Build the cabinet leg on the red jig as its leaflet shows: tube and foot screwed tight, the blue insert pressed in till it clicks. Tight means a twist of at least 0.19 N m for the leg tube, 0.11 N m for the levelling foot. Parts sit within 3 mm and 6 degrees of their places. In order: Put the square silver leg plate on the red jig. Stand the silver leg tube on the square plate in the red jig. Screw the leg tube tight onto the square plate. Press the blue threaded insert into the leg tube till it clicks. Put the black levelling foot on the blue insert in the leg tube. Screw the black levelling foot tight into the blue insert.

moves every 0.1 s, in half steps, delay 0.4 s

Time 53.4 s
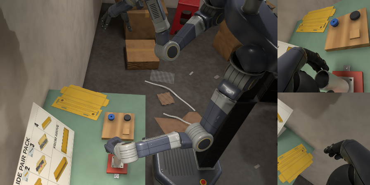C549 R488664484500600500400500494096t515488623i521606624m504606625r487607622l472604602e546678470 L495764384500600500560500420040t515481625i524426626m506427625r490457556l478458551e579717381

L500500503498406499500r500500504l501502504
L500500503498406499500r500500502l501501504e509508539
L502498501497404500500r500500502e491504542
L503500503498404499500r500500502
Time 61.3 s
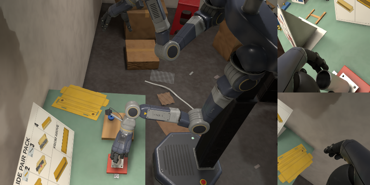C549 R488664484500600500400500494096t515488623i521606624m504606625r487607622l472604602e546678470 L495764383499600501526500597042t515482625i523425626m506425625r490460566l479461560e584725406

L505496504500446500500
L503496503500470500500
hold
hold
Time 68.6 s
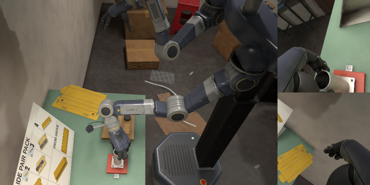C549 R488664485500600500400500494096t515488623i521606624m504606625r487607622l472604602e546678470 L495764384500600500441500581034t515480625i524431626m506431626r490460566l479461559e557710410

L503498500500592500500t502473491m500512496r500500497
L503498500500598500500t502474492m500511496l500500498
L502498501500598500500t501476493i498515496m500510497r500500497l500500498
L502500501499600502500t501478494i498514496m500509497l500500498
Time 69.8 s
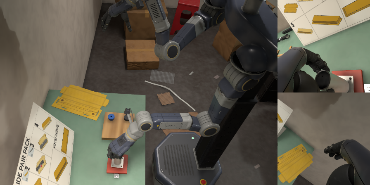C549 R488664484500600500400500494096t515488623i521606624m504606625r487607622l472604602e546678470 L495764384501600500592500539030t516477624i524432626m506433625r490459557l479459552e595728405

L502500501503598500500
L504500501501592498500
L504498501501584498500
L504498501501574498500
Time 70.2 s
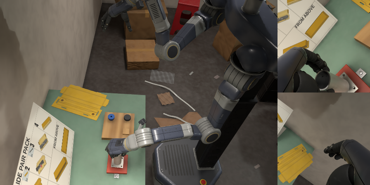C549 R488664484500600500400500494096t515488623i521606624m504606625r487607622l472604602e546678470 L495764384500600499594499467031t516478625i524432626m506433625r490458556l478458551e592726395

L504498501501564498500t498481495i499512497m500506498r500499500
L504498501501554498500
L504498501500546500500t493482495
L504498501500538500500
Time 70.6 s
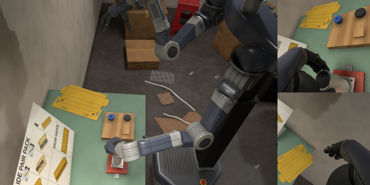C549 R488664484500600500400500494096t515488623i521606624m504606625r487607622l472604602e546678470 L495764384500600499553500415030t518477625i524431626m506433625r490458556l478458551e580719383

L504498501500532500500t491482495m501506498
L504498501500520500500i499513497
L504498501500508500500t490482495
hold
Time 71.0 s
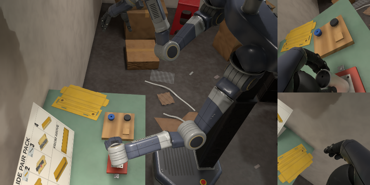C549 R488664484500600500400500494096t515488623i521606624m504606625r487607622l472604602e546678470 L495764384500600500517500401029t521476624i524431626m505433625r490457556l478458551e569710378

Lt489482495
Lt492485496i498511497m501505498
L503498503498500499500t496494499i499505499m500502499
L503498503498498499500t501500500i500499500m500499500
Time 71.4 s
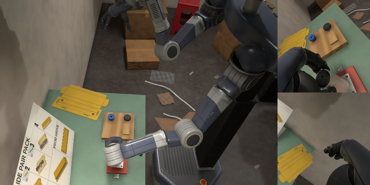C549 R488664484500600500400500494096t515488623i521606624m504606625r487607622l472604602e546678470 L495764384500600500505500400029t520476624i525431626m505433625r490457556l478458551e565707378

L504496501500496500500t501502500i500498500m500498500
L504494501500494500500t500503500i500497500m500497500
L503486503t500504500i500496500m500496500
L503476503500498500500t498510500i500490499m500489500r500501502l500502502
L500460506500494500500t497514500i500485500m501481500r500502506l501503503
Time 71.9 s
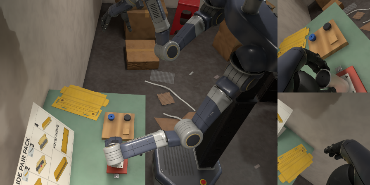C549 R488664484500600500400500494096t515488623i521606624m504606625r487607622l472604602e546678470 L495764384500600500506500400031t520477625i524430626m505432625r490457556l478458551e565707378

L498448514499490502500t496511500i499488500m501486500r500501505l500502505
L495454543500484500500i499494500m501493500r500501503
L489472575500478500500t498502500r500500502l500500502
L483492591500474500500r500500502l501500502
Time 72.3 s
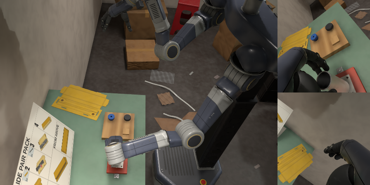C549 R488664484500600500400500494096t515488623i521606624m504606625r487607622l472604602e546678470 L495762384500600500509500400041t520482625i525425626m505427625r490457556l478459551e567708378

L483506594500474500500r500500502e512522532
L485514592500472500500r500500502
L484518589502472501500r500500502l500500502
L486524588502472501500
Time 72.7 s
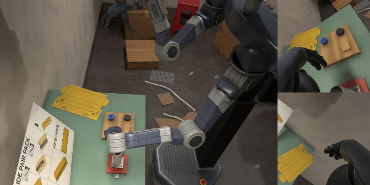C549 R488664484500600500400500494096t515488623i521606624m504606625r487607622l472604602e546678470 L493753393500600500522500402065t516493625i524414626m506413625r490459562l478461556e569712381

L486528588500472500500r500500502
L486530588499472502500r500501501l500500501
L485532585499472502500
L487538583502474501500
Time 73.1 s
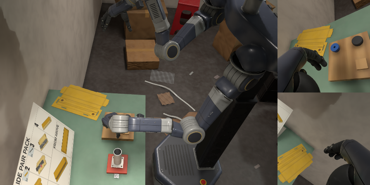C549 R488664484500600500400500494096t515488623i521606624m504606625r487607622l472604602e546678470 L489756413500600500542500409065t516493625i524414626m506413625r490459564l479461558e572717389

L487542581502474501500
L490542567499474502500
L493540552499474502500
L497534531500480503500
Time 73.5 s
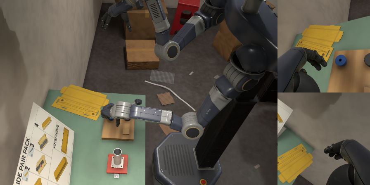C549 R488664484500600500400500494096t515488623i521606624m504606625r487607622l472604602e546678470 L486763432501600500560499420065t516493625i524414626m506413625r490460566l479461560e574720396

L500524516500486503500
L500514506500492500500
hold
hold
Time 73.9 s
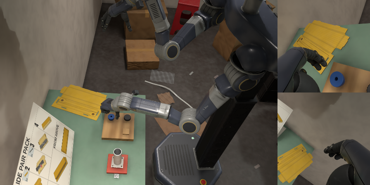C549 R488664485500600500400500494096t515488623i521606624m504606625r487607622l472604602e546678470 L483772447501600500575499434065t516493625i524414626m506413625r490460566l479461560e574721403

hold
L503506500t499495500i500506500m500507500
L503514500t499489500i500511500m500512500
L503522500i500511500m500512500
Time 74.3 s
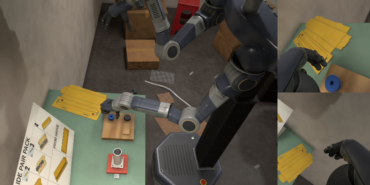C549 R488664485500600500400500494096t515488623i521606624m504606625r487607622l472604602e546678470 L482776449500600500579500439065t516493625i524414626m506413625r490460566l479461560e574721404

L503524500499498502500t500490500i500512500m500512500
L503520500t500490500i500506500m500505500
L503514500t500491500i500506500m500505500
L502506501t500496500i500504500m500504500
